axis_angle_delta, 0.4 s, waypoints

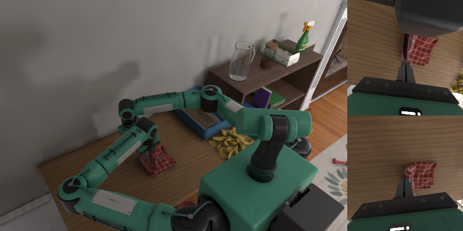R 665 79 145, -3 -10 -99, 0 -100 10, 2. L 552 74 146, 12 -11 -99, 0 -99 11, 2. Base. Camera -177 554 1158, 57 -49 -66, -62 -78 4

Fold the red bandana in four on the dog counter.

right position: 0.0 2.3 -2.3; rotation: -0.98 -0.06 0.16 2.2; gripper: 0.3
left position: 0.1 2.6 -2.2; rotation: -1.00 0.06 0.00 1.8; gripper: 0.0
base: 0.0 0.0 0.0
